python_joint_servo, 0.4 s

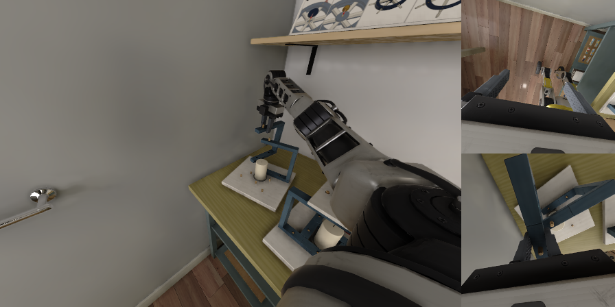R joints 85 52 -48 30 -125 99 -111, 503 -603 1073, 9 -3 -100, -99 12 -9, 26. L joints -9 127 23 130 -54 75 -134, 305 263 1133, 0 0 -100, 0 -100 0, 110. Torso joints 469. Base. Head -40 33. Camera 108 -57 1362, 64 -54 -55, -65 -76 0
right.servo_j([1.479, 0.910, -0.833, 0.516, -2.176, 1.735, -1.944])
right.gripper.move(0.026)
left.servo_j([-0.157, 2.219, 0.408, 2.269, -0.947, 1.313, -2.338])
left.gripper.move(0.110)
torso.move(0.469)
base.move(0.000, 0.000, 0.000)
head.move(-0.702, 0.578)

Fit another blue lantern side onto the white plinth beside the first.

right.servo_j([1.450, 0.833, -0.872, 0.514, -2.150, 1.755, -2.136])
right.gripper.move(0.016)
left.servo_j([-0.156, 2.218, 0.407, 2.269, -0.948, 1.314, -2.338])
